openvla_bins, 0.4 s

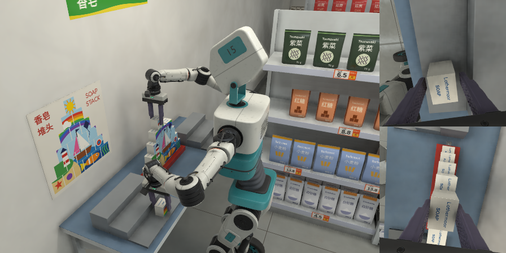R -179 -27 1638, 3 88 47, -91 -18 38, 46. L -132 377 1428, 9 79 61, -93 -16 33, 66. Base. Camera 1059, -2 -88 -48

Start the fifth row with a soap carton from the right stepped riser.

128 129 129 129 128 129 131 128 129 129 128 128 128 79 128 128 128
